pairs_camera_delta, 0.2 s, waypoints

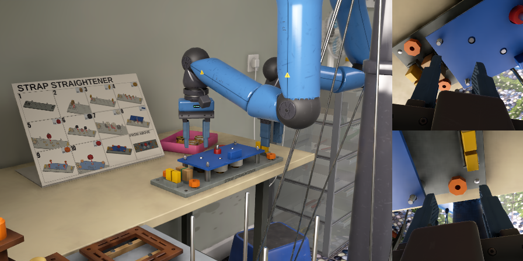R 237 32 1327, -1 97 24, 70 -16 69, 56. L 0 33 1173, 0 97 25, 100 -2 7, 42. Base. Camera 404, 0 -97 -24

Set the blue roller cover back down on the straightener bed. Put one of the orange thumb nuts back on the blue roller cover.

R: position x=+0 y=+0 z=+0 | L: position x=-45 y=+7 z=-12 rotation rx=-0.4 ry=-17.5 rz=-4.3 | base forward=+0 left=+0 turn_left=+0.0
